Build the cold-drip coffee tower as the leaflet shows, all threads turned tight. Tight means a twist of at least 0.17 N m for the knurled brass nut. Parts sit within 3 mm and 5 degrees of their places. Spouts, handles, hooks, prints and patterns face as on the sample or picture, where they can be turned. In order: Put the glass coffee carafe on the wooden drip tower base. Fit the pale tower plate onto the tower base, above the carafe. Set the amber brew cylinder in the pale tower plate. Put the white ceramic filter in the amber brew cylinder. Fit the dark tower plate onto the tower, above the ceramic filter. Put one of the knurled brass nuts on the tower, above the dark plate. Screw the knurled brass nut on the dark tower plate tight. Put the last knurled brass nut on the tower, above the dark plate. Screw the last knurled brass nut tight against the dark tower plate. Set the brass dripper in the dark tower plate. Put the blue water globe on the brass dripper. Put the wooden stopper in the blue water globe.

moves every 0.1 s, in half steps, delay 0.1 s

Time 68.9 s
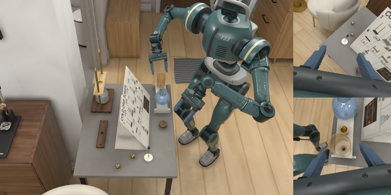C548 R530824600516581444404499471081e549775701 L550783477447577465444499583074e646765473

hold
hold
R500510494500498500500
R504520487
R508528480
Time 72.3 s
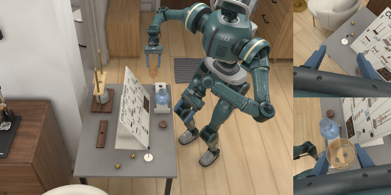C548 R516801590499582442400500501058e536774693 L550783477447577465444499583074e646765473

R427422481500540500500
R429422482500538500500
R427420481500538500500
R427420481499540501500
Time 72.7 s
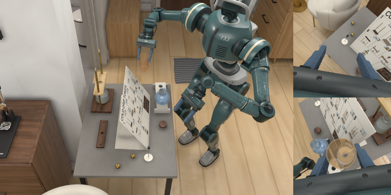C548 R501785586483582445404500529058e525771685 L550783477447577465444499583074e646765473

R427420481499540501500
R426428482499540501500
R422440481500538503500
R412458477500540503500
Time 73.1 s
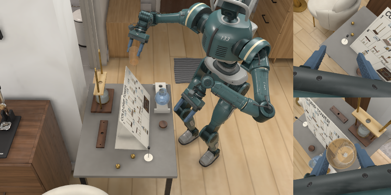C548 R485770583468581452417500556058e515770671 L550783477447577465444499583074e646765473

R406478474500540500500
R399502473500540500500
R397520472499538501500
R399540473499538501500
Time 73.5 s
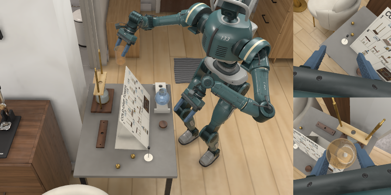C548 R465767577455582464437500577058e508767656 L550783477447577465444499583074e646765473

R407552476499538501500
R416566478500540503500
R426572482500538503500
R436572486499534501500
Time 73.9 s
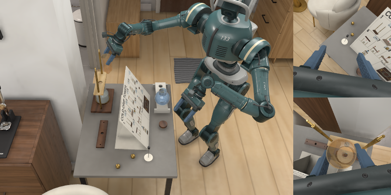C548 R446778572447582478461500592058e507769644 L550783477447577465444499583074e646765473

R447562489499530501500
R464546491500522500500
R479528494500512500500
R490514499
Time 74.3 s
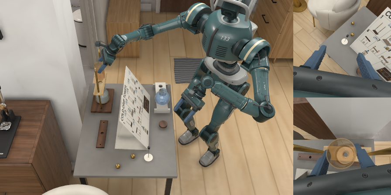C548 R436790570443582488480500598058e507771635 L550783477447577465444499583074e646765473

hold
R501502501500500500500
hold
hold
R500508500e499496504
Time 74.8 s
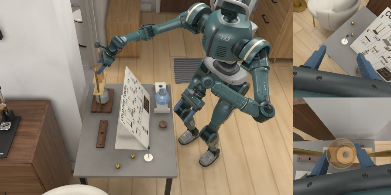C548 R436791570443581489481500598058e508771634 L550783477447577465444499583074e646765473

R499514499e499496507
R497518500e499496510
R500520500e499498510
R500526500
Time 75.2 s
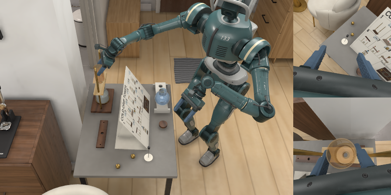C548 R435794570443581489481500598058e507770635 L550783477447577465444499583074e646765473

R500530500
R500530500
R500522500
hold
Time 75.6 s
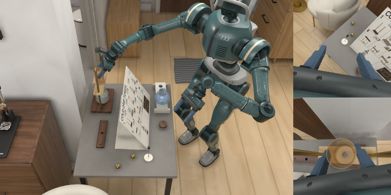C548 R435800570443581489481500598058e508772636 L550783477447577465444499583074e646765473

hold
hold
R500502500500500500519
hold
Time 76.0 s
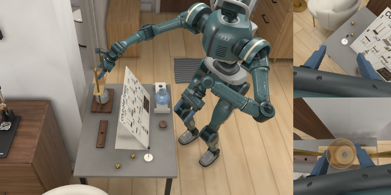C548 R435801570443581489481500598059e508773636 L550783477447577465444499583074e646765473

hold
hold
hold
hold
R507490501 L494508497500500500462
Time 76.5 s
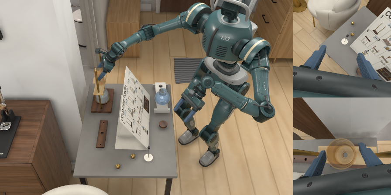C548 R435801570443581489481500598077e508773637 L550783477447577465444499583074e646765473

R517478502 L486520495499502501500
R530460506 L471540492
R543446507500496500500 L459558488500504503500
R552448503500484503500 L449574484500506503500
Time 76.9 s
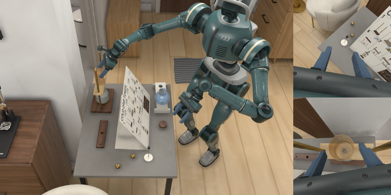C548 R440795571443581489480500598077e508772638 L546789476446577465445499584045e644767473

R557460498499474504500 L444582483499506504500
R568472495497468503500 L444590483496506504500
R579478492497464503500 L444592483496506504500
R593482489499462504500 L446592482497508506500
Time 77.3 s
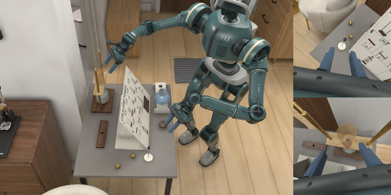C548 R453787570444579477462500592077e508771647 L535807472443575467449499586036e639774477

R600482487499462504500 L446588482497510506500
R596482489497464503500 L449580482497512506500
R580486491499470501500 L453564486497512506500
R556490493499478501500 L466544490499510504500
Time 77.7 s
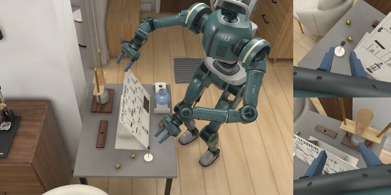C548 R473783568449577461439499579077e510772656 L524825468438572470455499589036e633781482

R535494495500486500500 L479526494
L491512495499502501500
R504498498
hold
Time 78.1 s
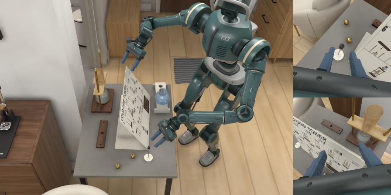C548 R479782567452577457433499574077e511771659 L520830467436571471458499591036e629783484

hold
L493508496
L484518493
L474526489
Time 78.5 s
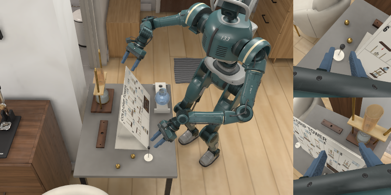C548 R479782567452577457433499574077e511771658 L519831466436571471458499591036e629783484

L470530488
L474528489
L480522492
hold
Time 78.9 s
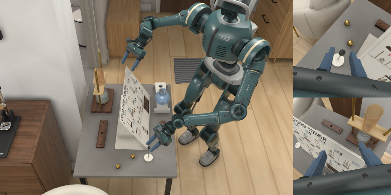C548 R479782567452577457433499574077e511771658 L514837464436571471458499591036e622785488

hold
L501500499
L501500499500500500464
hold
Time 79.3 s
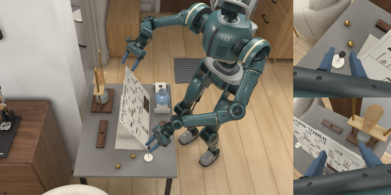C548 R479782567452577457433499574077e511771658 L513838463436571471458499591035e621785488

L500500500
hold
hold
hold
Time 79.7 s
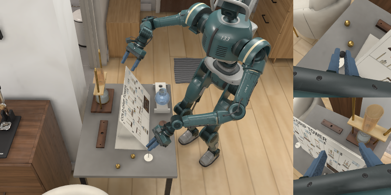C548 R479782567452577457433499574077e511771658 L513838463436571471458499591012e621785488

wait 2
L500490500
L500476500
L503452497500498500500e507476481
L508436494500496500500
L521420484500492500500
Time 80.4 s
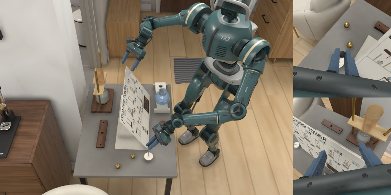C548 R479782567452577457433499574077e511771658 L513833463436571471458499591012e622782487

L532410475500488500500
L537404469500484500500
L539406468500484500500
L543404466500482500500
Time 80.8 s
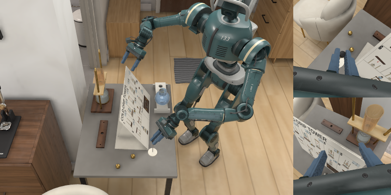C548 R479782567452577457433499574077e511771658 L519815459439571466451499587012e627776481

L546406466500482500500
L547408465500482500500
L547410465500484500500
L550410465500484500500
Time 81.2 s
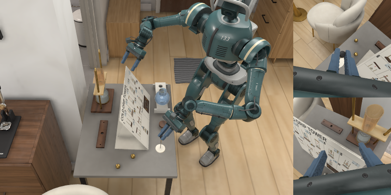C548 R479782567452577457433499574077e511771658 L528794451443571458440499580012e633769476

L550408465500484500500
L551408463501484499500
L550410465500486500500
L544420468500488500500
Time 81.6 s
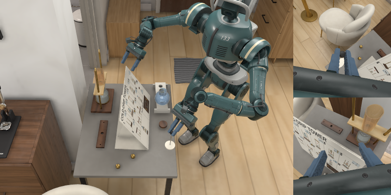C548 R479782567452577457433499574077e511771658 L539775444448571452431499573012e637761473

L537432472500490500500
L528452479500492500500
L517470488
L508486494
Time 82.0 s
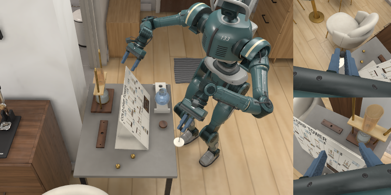C548 R479782567452577457433499574077e511771658 L547760438452571449426498567012e640754471

hold
hold
hold
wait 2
B500502497
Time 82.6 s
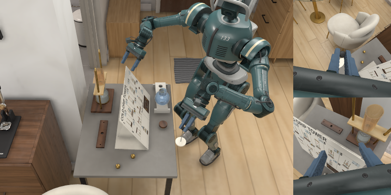C548 R479782567452577457433499574077e511771658 L548759438452571449426499567012e640754471

B500504491
B499507483
B499511476
B499514469
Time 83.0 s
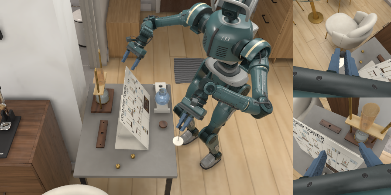C548 R479782570451577459435499576077e513771660 L544759439450571450428499570012e638754469

B500517463
B500520457
B499523451
L500500500 B499525446
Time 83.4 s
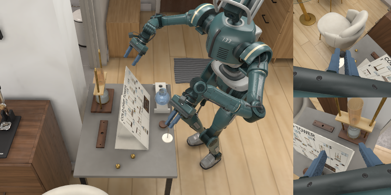C548 R482782581447577465444499583077e524771666 L531759443445571456437499577012e629754463

B499527440
B500530435
B500532430
B500533427
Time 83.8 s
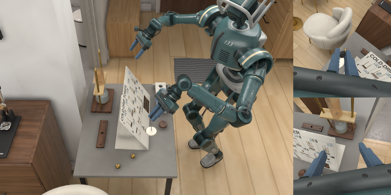C548 R488782598441577475460499592077e545771673 L511759453438571467452499588012e612754456

B499535423
B500537420
B500538417
B500539415
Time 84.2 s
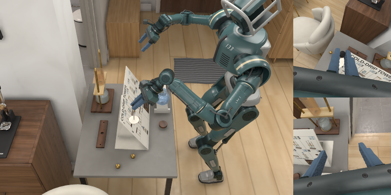C548 R500782617437577489482499598077e572771678 L490759471432571482473499596012e588754450

B500539414
B500540413
B500540413
B500539414
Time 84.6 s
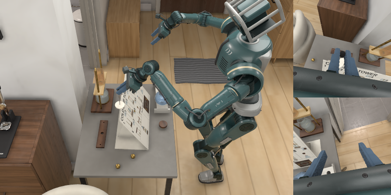C548 R518782634436577505507499600077e602771675 L471759495430571500498499600012e561754451

B500539413
B500538416
B500538418
B500537420
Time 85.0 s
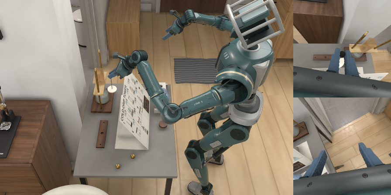C548 R539782647440577521532499595077e632771665 L459759524432571517523499597012e536754458

B500536422
B500533427
B500531431
B500530435
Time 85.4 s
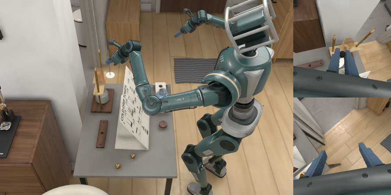C548 R560782652446577534552499585077e655771649 L455759551438571532544499590012e514754470

B499528440
B499525446
B499522451
B499519457
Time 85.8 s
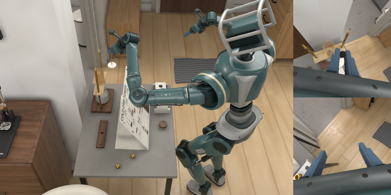C548 R577782654452577543566499575077e670771633 L456759572444571542559499581012e500754482

B499516464
B500513471
B500511477
B500508483
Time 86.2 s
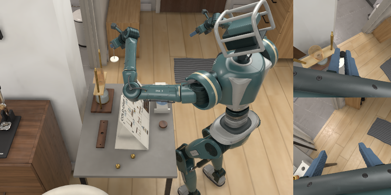C548 R587782653457577548574499568077e678771623 L458759584449571548567499574012e492754491

B499504490
hold
hold
hold
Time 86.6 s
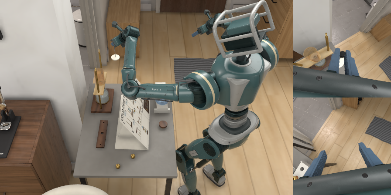C548 R590782653458577549575499566077e681771619 L459759587450571549569499573012e490754494

hold
L491502495500496500500
L483506486500492500500
L464512474500484500500
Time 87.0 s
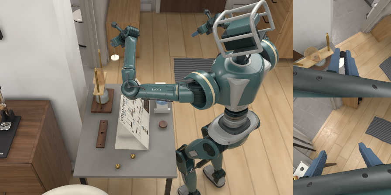C548 R590782653458577549575499566077e680771619 L458759586449571548567499574012e490754494

L447516463500476500500
L434520454500468500500
L431522448500464500500
L433522448500466500500
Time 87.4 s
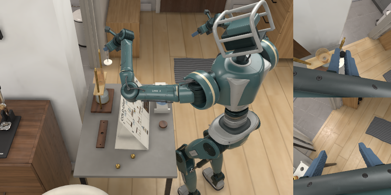C548 R590782653458577549575499566077e680771619 L447763578441571538552499585012e490754491

L442518454499470501500
L458514466499478501500
L475508479500486500500
L490504490
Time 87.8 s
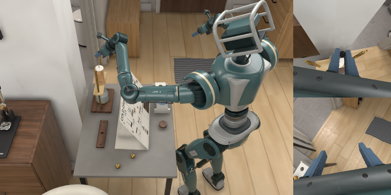C548 R590782653458577549575499566077e680771619 L436766569435571525535499594012e490755489

hold
hold
hold
L501506501
L501516501
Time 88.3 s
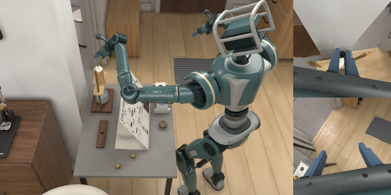C548 R590782653458577549575499566077e680771619 L435767568434571524534499594012e490755488

L500522500499500501500
L500524500
L500534500
L500548500
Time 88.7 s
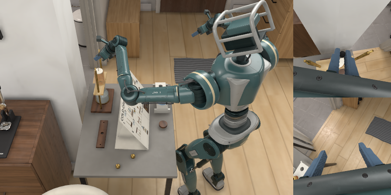C548 R590782653458577549575499566077e680771619 L435771568434571524534500594012e490757488

L500560500
L500562500
L500562500
L500556500
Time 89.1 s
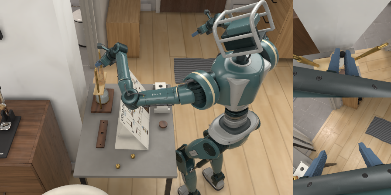C548 R590782653458577549575499566077e680771619 L435784568434571524534500594012e491761486

L500542500
L500526500
L500512500
hold
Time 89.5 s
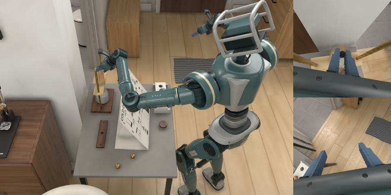C548 R590782653458577549575499566077e680771619 L435792568434571523533500594012e491764485

hold
L501500501500500500516
hold
hold
hold
